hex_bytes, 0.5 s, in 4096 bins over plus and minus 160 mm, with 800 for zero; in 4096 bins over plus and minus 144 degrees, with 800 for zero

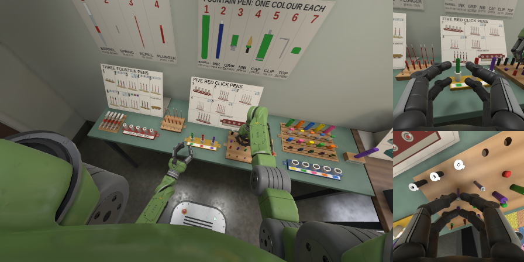R 274 784 404, 0 100 0, 82 0 -57, 4, tips 18 -10 146, 18 10 146, -18 7 145, -18 -6 145. L -59 757 353, 37 2 93, 93 0 -37, 26, tips 18 21 147, 18 -21 147, -18 -21 147, -18 21 147. Base. Camera 834, 0 85 52, 100 0 0

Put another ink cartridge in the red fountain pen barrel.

7FA800793800800800FFF800800800800800800800800800800800800800800800800800800CB7800800800800800800800800800800800800800800800
